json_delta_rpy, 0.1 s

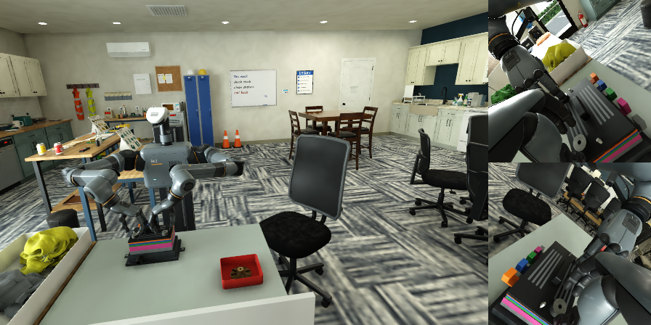R 583 -90 945, -1 -2 -100, 0 100 -2, 37, tips 17 20 123, 26 73 125, 6 74 125, -15 74 121. L 589 33 945, 1 0 -100, 1 100 0, 37, tips 17 -20 124, 26 -74 125, 6 -73 125, -15 -74 121. Base. Camera 1587 236 1491, -95 14 -28, 15 99 -4

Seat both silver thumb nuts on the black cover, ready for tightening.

{"right": {"position": {"x": -0.6, "y": -0.2, "z": -5.9}}, "left": {"position": {"x": 0.0, "y": 0.2, "z": -5.6}, "grip": 0.40}}
